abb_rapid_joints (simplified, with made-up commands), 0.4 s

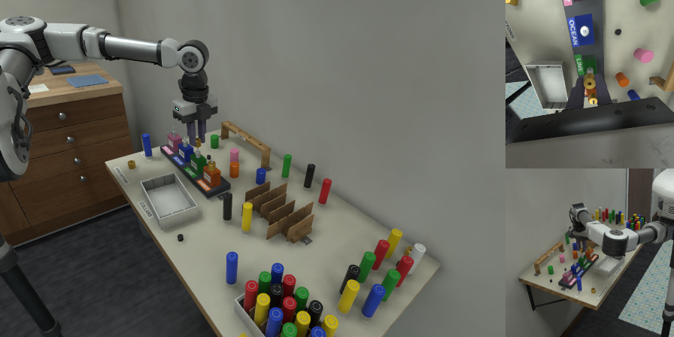R joints -88 101 88 116 79 87 42, 619 216 125, 0 0 -100, 94 34 0, 20. Torso joints 650. Base. Camera 433 -481 521, 39 73 -56, 90 -43 7
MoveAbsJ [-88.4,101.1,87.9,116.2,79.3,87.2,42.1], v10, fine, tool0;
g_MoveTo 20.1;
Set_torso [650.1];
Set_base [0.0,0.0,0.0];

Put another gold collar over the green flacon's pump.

MoveAbsJ [-87.7,100.1,89.7,116.0,80.5,86.4,42.0], v40, fine, tool0;
g_MoveTo 0.0;
Set_base [-0.1,-0.1,0.0];
